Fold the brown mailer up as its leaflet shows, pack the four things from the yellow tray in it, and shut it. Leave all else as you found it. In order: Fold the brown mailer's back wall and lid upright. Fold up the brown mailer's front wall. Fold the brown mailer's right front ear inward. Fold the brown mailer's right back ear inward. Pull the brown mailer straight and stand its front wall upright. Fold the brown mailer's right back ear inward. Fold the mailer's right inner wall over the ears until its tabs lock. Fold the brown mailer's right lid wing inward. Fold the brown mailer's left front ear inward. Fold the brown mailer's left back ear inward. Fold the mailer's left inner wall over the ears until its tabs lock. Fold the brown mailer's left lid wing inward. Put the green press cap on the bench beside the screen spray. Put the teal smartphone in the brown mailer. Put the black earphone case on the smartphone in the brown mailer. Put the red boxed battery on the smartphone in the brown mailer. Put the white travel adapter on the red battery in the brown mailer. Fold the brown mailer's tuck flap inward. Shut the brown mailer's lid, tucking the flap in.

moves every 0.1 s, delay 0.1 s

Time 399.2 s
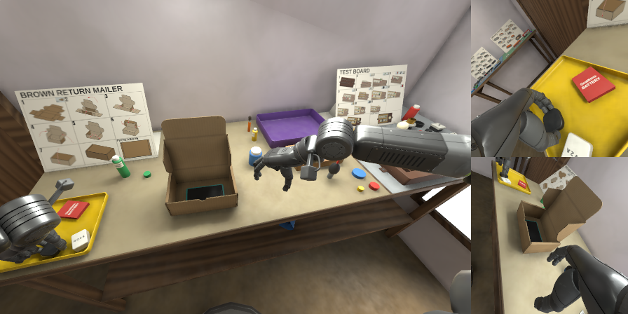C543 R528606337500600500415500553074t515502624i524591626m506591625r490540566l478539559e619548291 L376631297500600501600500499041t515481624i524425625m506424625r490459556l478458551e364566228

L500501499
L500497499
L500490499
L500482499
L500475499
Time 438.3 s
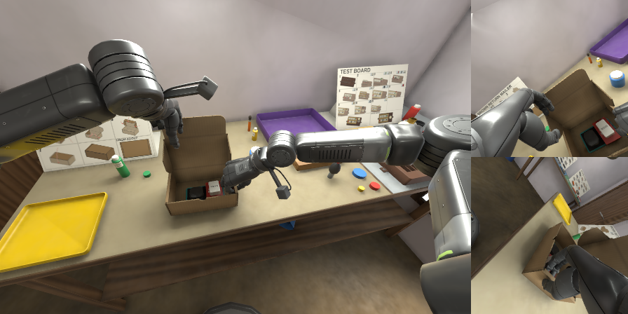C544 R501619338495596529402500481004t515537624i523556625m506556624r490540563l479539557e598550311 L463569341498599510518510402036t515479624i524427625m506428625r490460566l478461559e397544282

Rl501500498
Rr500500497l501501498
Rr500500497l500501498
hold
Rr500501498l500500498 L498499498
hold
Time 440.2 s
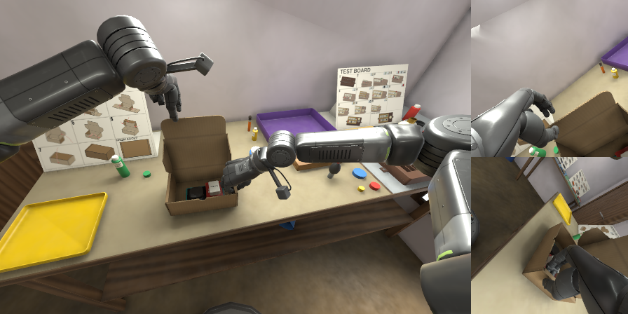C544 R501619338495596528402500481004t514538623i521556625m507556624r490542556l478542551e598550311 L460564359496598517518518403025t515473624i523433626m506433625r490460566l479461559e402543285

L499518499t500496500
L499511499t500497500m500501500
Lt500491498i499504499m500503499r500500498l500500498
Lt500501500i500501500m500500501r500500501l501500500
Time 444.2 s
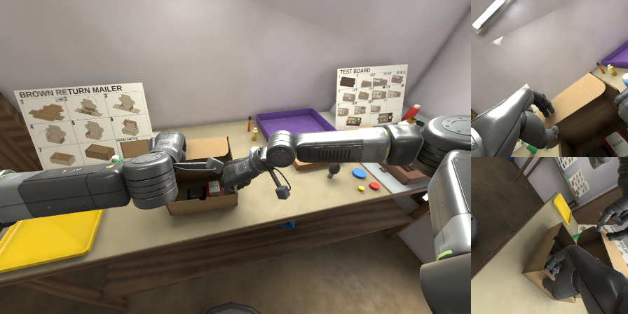C544 R501619339495596529402500482004t515538624i525556625m507556624r490543556l478542551e598551311 L463586341492591541516542411032t515476623i523428624m506430624r491460564l478460558e393559280

L499485497484500497500t500505501i501495501m500492500
L500482499485500497500t500504501i500494500m500494501l501500501
L500483501485500497500t500503500i500495500m501498501r500500501
L499483503487500498500t500504500i500495500m501499501e506484504
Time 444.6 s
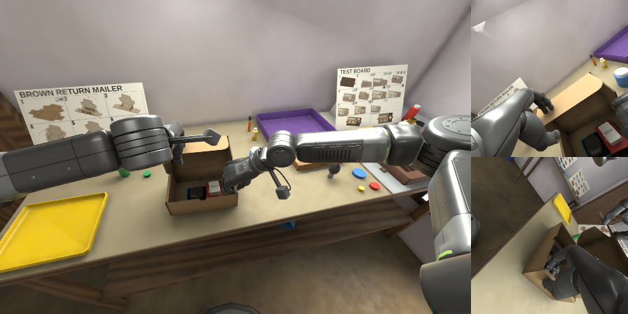C544 R501619339495596529402500482004t515537624i525556625m507556624r490543556l478542551e598551311 L463582340495597525518525405042t515481624i524423625m505423625r491460565l479461559e394555281

L499483504488500498500i500498500m501498501
L499483505488500498500t500504500i500499500m501496500
L499485504489500498500t500503500m500496500
L499489502493500498500m500498500
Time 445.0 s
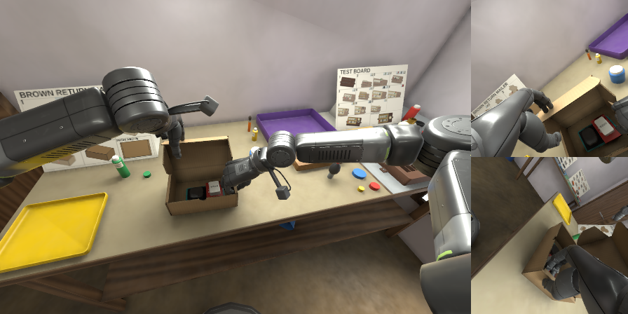C544 R501619339495596529402500482004t515538624i525556625m507556624r490543556l478542551e598551311 L463576341498600508518508402049t515484624i524420625m507421625r491460566l479461559e397550282

hold
L499498499m500501500
hold
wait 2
L496487515494500499500t500503500i500498500m500498500
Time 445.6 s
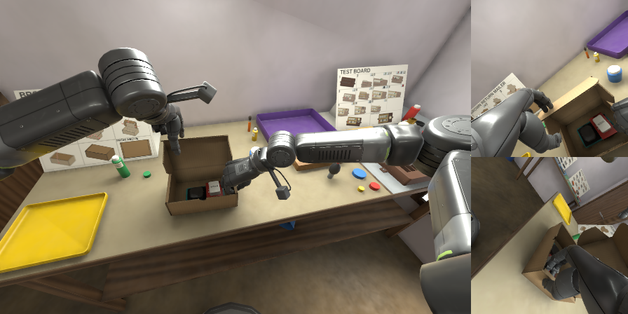C544 R501619339495596529402500482004t515538624i525556625m507556624r490543556l478542551e598551311 L463574342499600503518504402051t515486624i524420625m506420625r491460566l479461559e398548283

L493478532490500498500i500497500m500497500
R500500499 L492482541489500498500t500504500i500496500m500496500
L494500537492501499500t500502500i500498500m500498500
L495515525494501499500t500503500i500497500m500497500
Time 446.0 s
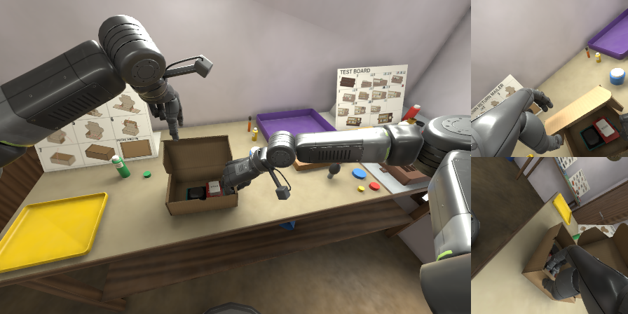C544 R501619339495596529402500482004t515538624i525556625m507556624r490543556l478542551e598551311 L461569351501600493518493402056t515489624i524418625m506418625r491460566l479461559e404545286

L496522513495500499500t500502500i500499500m500499500
L498522500494500499500i500499500
Rt504531484 L500519493493500499500t500499500i500501500m500501500e501506501
L501518491492500498500
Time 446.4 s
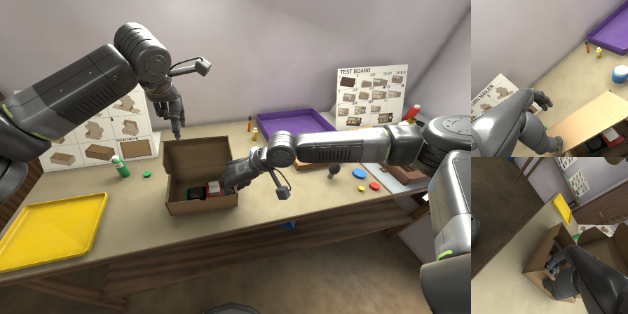C544 R501619338495596529402500482004t515538624i525556625m507556624r490543556l478542551e598550311 L460576357503599483517483403060t515491624i524416625m507416625r491460566l479461559e408548289

L501519492491500498500t501497500i500503500m500503500
L500520494490500498500t501493500
L500518495490500499500t501485499i500506500m500506499r499500497l500500498
L500516497489500498500t502473496i499512499m500511497
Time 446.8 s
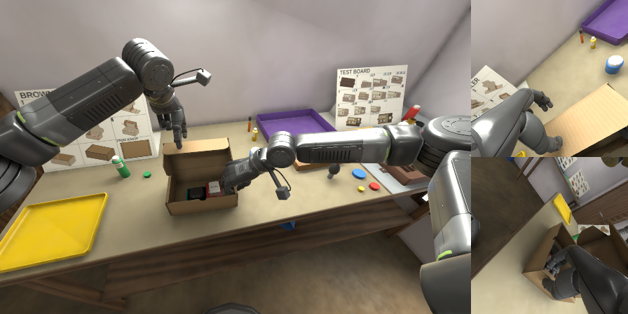C544 R501619339495596529402500482004t515538623i525556625m507556624r490543556l478542551e598551311 L460583354505596473517472405057t515490624i524418625m506418625r491460566l479461559e408550289

L500514499489500498500t502471494i499514498m499513497r500500497l500500497
L499513500489500498500t503474494i499513498m499513498r500500497l501500498
Rt503524490i497489496m499488495 L500512500489500498500t500510502i501496501m500496503r500500502l500500502
R500499498t501508498i499496499m499496499 L499510499t500515503i501491502m501492504r500500502l500501502
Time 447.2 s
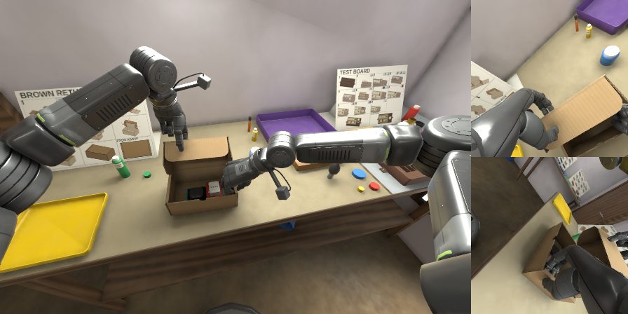C544 R501619339495596529402500482004t515538623i525556625m507556624r490543556l478542551e598551311 L460588354508590457516457411025t515471622i523431624m506431623r490460562l479460556e414553292

Rt500499500i500501500m500501500 Lt500517502i501489502m501490503
R500498497t500499500i500501500 Lt500510500i500497500m500497500r500500502l500500502
R500497497500501500500t500501499i500499499m500499499 L499500499500500500500t500504500l500500501
R500495497t500501500i500500499m500500499 Lt500499500
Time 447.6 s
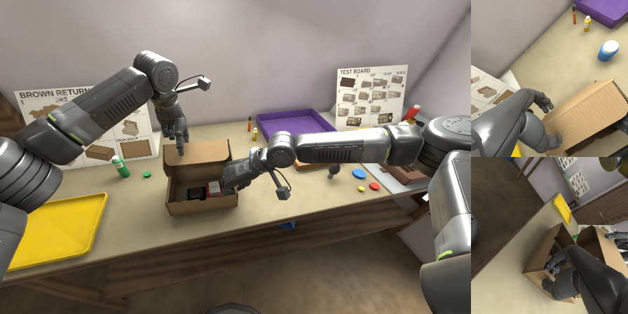C544 R501619338495596529402500481008t515535624i525558626m507558625r490543556l478542551e598551311 L461590353508588453515452414053t515489625i524421626m507422626r490460565l479461559e415553292

R500493497t501498500i500503500m500503500 Li500501500m500501500
R500489497t501493500i500508500m500508500r500499502l501498502 Lt500494500
R500486496t500495500i499505500m500505500l500498503 Lt500493500
R501483492500502500500t500493500i499507500m500507500r500498506l501497504 Lt500491500
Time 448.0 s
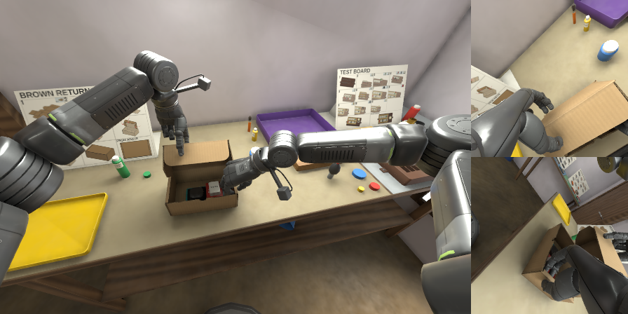C544 R501617337495596529402500482013t515533624i525561625m507561625r490543557l478542551e599550310 L461590353509587452515451414053t515491625i524423625m506423626r490460566l478461560e415553292

R504482488500504500500t500497500i499502500m500502500r500500504l500499505 Lt501490500
R511483486500508500500t500494500i500505500m500505500r500499503 Lt501490500
R519488487500510500500t500497500i500502500m500502500r500500502l500500503 Lt501490500
R526492491498512500500t500494500i500506500m500506500r500500502 Lt500491499
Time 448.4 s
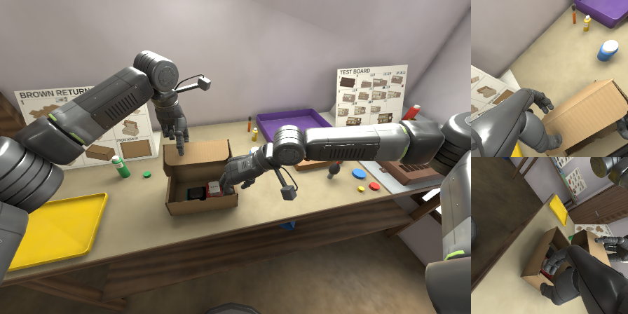C544 R503611334496596529401500487025t515527624i524567625m507567625r490541562l478539557e602547308 L461590353509587452515451414049t515487625i524423625m506423626r490460566l478461560e415553292

R528494496496513502500t500497500i500503500m500503500r500500502l500500502 Lt500492499
R529495504492513504500t500494500i500506500m500506500r500500502 Lt500493499
R529496510489512506500t500497500i500502500m500502500l501500501
R529497515486512507500t500494500i500506500m500506500r500500502
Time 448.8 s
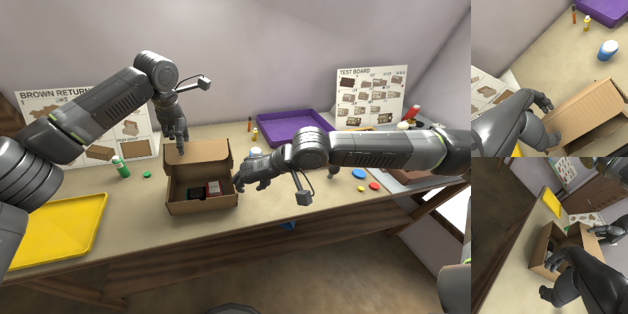C544 R514609332498597525400497504035t515522624i524572625m507572625r490541564l478539559e612548300 L461590354509587452515451414044t515482624i524423625m506423626r490460566l478461560e415553293

R528498514487511507500i500504500r500499501
R518498509491508505500e510502488
hold
R500498500 Lt501496500
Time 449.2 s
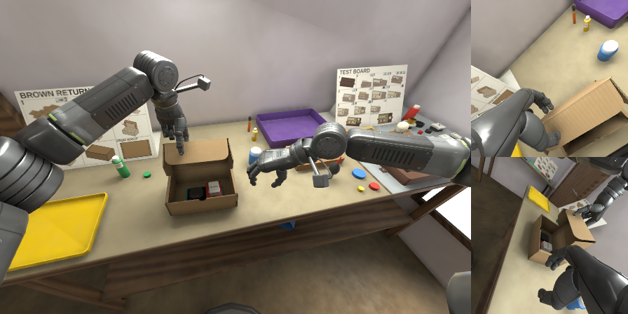C544 R524608337491599509402490519046t515517624i524577625m507578625r490540566l479539560e618550292 L460590354508587452515451414044t515482624i524423625m506423626r490460566l478461560e415553293

hold
hold
R491499510499501505500t500497500i500503500m499503500
R483499520499501510500 Lt501497500
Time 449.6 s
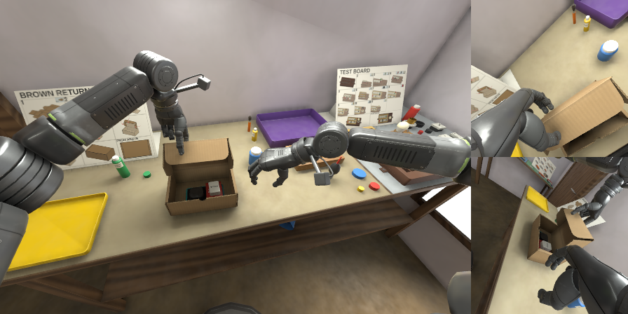C544 R524608337491599509403489520047t515516624i524578625m507578625r490540566l479539560e618550293 L460590353509587452515451414044t515482624i524423625m506423626r490460566l478461560e415553293

R477499526499501512500t500495500i500505500m500504500
R477499525499501511500t500497500i500502500m500502500
R477499520499502510500t500496500i500503500m500503500
R479499514499502507500 L499500497502500501500i500501500
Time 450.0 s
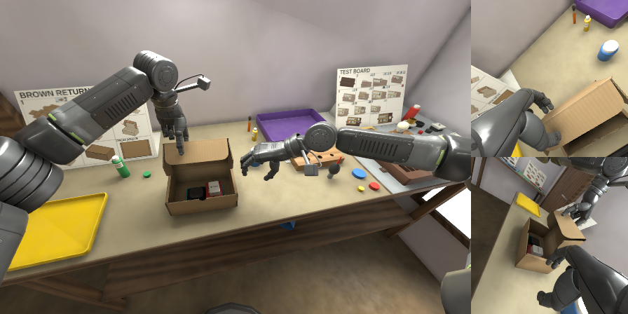C544 R515608347477597507405476522055t515512624i524582625m506582625r490540566l479539559e612554299 L460590353508587452515451414044t515483625i524423625m506423626r490460566l478461560e415553292

R481498507500501504500 L500501489508499502500
R483498503e490497510 L502503481515499503500m500501500
R488499500 L503506475520500503500t500496499
L503508475521500504500i500501500e469508483
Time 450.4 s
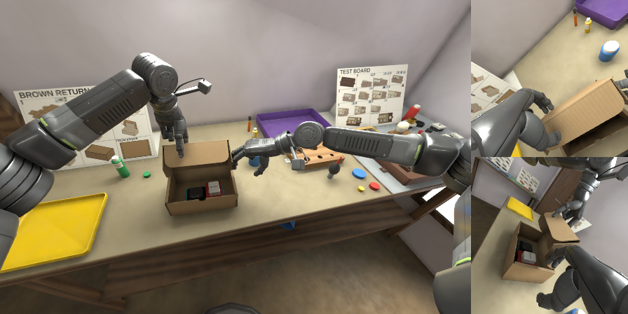C544 R508608350472596506407471523059t515510624i524583625m506584625r490540566l479539559e608553303 L461591349506593463517463409043t515482624i524424625m506424626r490460566l478461560e406555288

L503509477520500504500t500498500e473507484
R499498499 L503511478520500503500m500502499e477508485
L504513478520501503500t500495500i500504500m500505499r500500499l501500499
Rm500503501 L503513479519501503500t500493499i500504499r500500497l501500498
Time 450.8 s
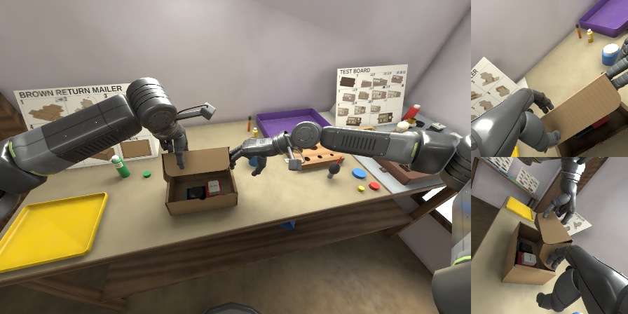C544 R508608350471596507407471523058t515510624i524583625m506582625r490540566l479539559e608553303 L462594344502599486518486403043t515481624i524423626m506423626r490460566l478461560e399557284

L502509485513500502500l501500497
Rm501504501 Li500504499r500500497
Ri500501500 Lr500500497l500500497
hold
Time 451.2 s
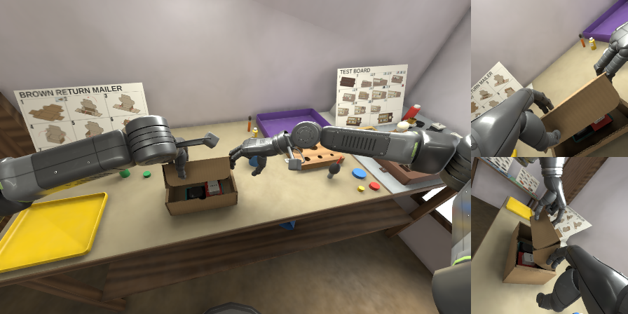C544 R508607350472596507407471523059t515509624i524583625m506583626r490540566l479539559e608553303 L463597339499600504519505402042t515481624i524424625m506424625r490460562l479461556e395560281

Ri500501500 Lr500499498l500499498
R505498498500500499500t500499501i500503500m500505500 L501503496503500500500r500499498l500499498
R515496496500501498500 L501508491509499502500
R521495494499502497500t500496500i500505500m500506499 L502513487515498503500r500499498l500499498
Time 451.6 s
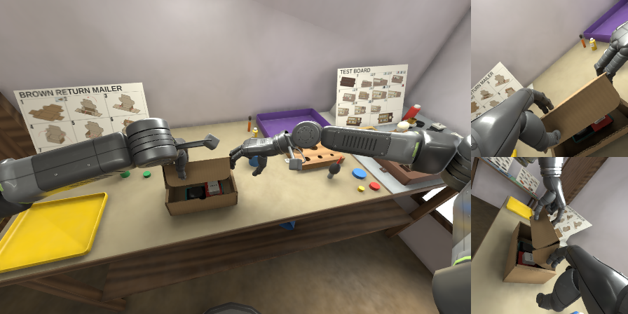C544 R509607350472596506407472523062t515509624i524585625m507586626r490540566l479539560e609553303 L463598339498600507519507402042t515481624i524424625m506424625r490460560l479460554e395561281

R519495493499503496500i500503500m500502499 L502516486517498504500
R513496494498504495500t500495500i500504500m500503500 L502517487518499503500
R509497494498504494500 L501518488518500503500t501493499r499499499e499516496
R508498495498505494500t500495500i500504500m500504500 L501519489518500503500e501517497
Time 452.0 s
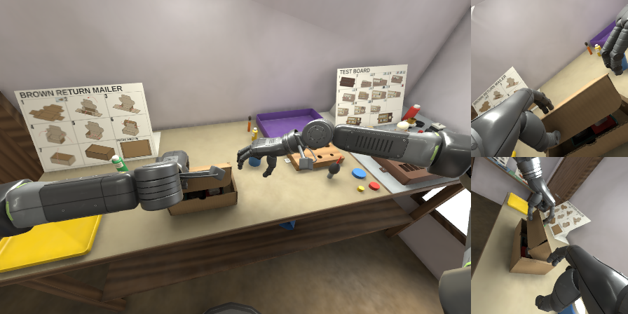C544 R516606348478597506407477528070t515504624i524589625m507590625r490540566l479539559e613552299 L463603335493595529520530407042t515481624i524425625m506425625r490459558l478459552e394566280

R508497494498505494500 L501520490518500504500e503518498
R508497494498504494500t500495500i500505500m500505500 L501515492512500502500t500496500i500501500m500502500
R508497494498504494500 L500508494501500500500t499500500i500499500m500500501r501500500
R508498494498504494500t500495500i500505500m500504500 L500500497492500498500t500501500m500499500
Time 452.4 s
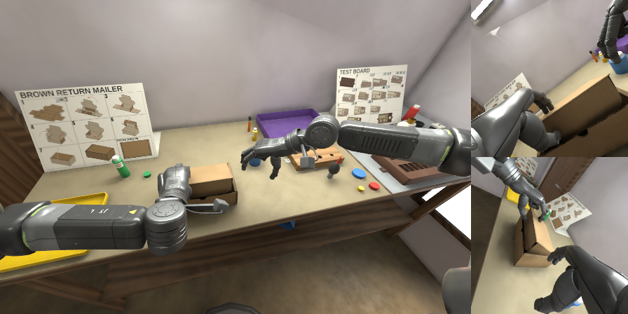C544 R520605346486599504407486534082t514498624i524595625m507595625r490540566l479539559e614548297 L464609332490588546518547414044t515483624i524425625m506424625r490458558l478459552e395572279

R508497494498504495500i500504500m500503500 L500497497488500497500t500501500i500498500m500498500
R508496494498504495500t501495500i500505500m500505500 L500496497488500497500t500498500i499500500m500500499
R507497494498504494500 L500497496488500497500t500499500i500499500m500500499
R508497494498504494500t500496500i500504500m499505500 L500499494489500498500t500505500i500495500m500496500r500501501l500500501
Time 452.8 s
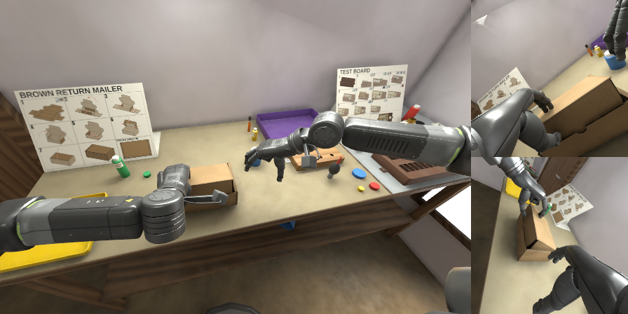C544 R523605344492600502408492539091t515494624i524600625m507599626r490540566l479539559e615547295 L464608331492594534520535408048t515484624i524422625m506421625r491458558l478459552e394571279

R508497493498504494500t500497500e501492498 L501504491491500498500t500508500i500492500m500493500r499500503
R508496493498505495500t500495499i500504499m500505500 L501509489492500498500t500506500m500496500r499500504l500501502
R507496494498505494500 L501513488493500498500t500506500i500492500m500494500r499500504l501502503
R506498495498503495500 L501515489494500499500t500504500i500494500m500497500r500500503l501502503
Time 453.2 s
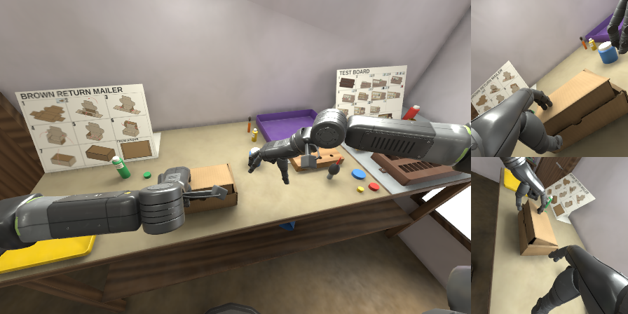C543 R527605342501600499411501546096t515488623i524605625m506605626r490540566l479539559e616545295 L465612328495598521521522405064t515491624i524413625m507411625r490459562l478460554e394572279

L501515491496500499500t500504500i500497500l501502503e500505500
L501511493497500499500i500501500r500500502l500500502
Li500503500m500503500r500500502l500500502
Lm500504500
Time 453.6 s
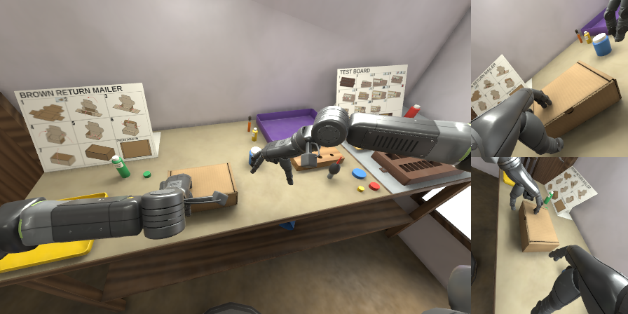C544 R528604341503600498411504546096t515488623i524605624m507606626r490540566l479539559e616544294 L466616325496598517521518404070t515494625i524410625m506408625r490459564l479462557e394572278

L499500499m500505500r500501501l500500502
Lr500501501
Lm499505501
Lm499505501
hold
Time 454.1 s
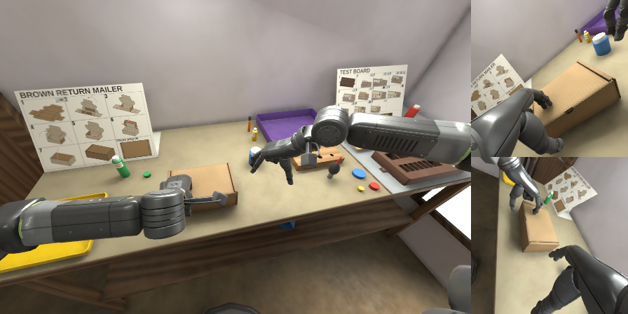C544 R528604341503600498411504546096t515487623i524605624m507606626r490540566l479539559e616544294 L466616325496598517521518404068t515494624i524412625m506411625r490460566l478462559e394573278

Lm500504500
R498498498
R498498497
hold
hold
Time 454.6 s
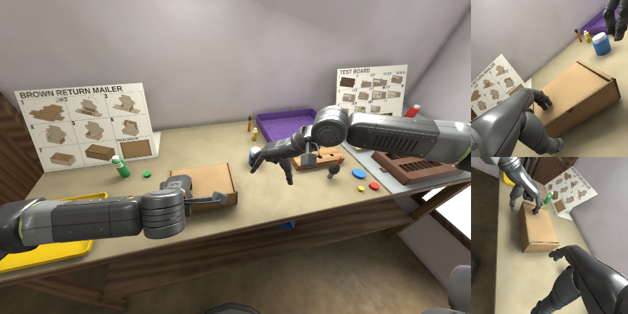C544 R528604340503600498411504546096t515487623i524605624m507606626r490540566l479539559e616544294 L466616325496598517521518404067t515494624i524412625m506413625r490460566l478462560e394573278

R499499499 Lm500502500
hold
L499498499t500501500i500499500m501500500
L498492500499501500500
L495485501498503500500t500503500i500497500m501497500
L491477503495506499500m500496500
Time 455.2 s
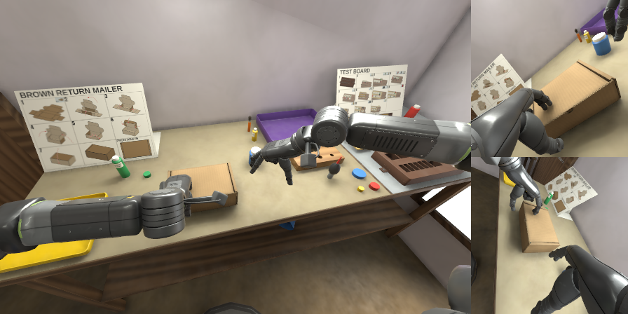C544 R528604340503600498411504546096t515487623i524605624m507606626r490540566l479539559e616544294 L466615325496599516521517404068t515495625i524411625m507413625r490460566l478462560e394572278

L487475505493508499500
L481475505492510499500t501504500i500497500m499495500
L476478503492513499500t501503500m500497500
L469483499493516499500t500505500i500495500m500495500
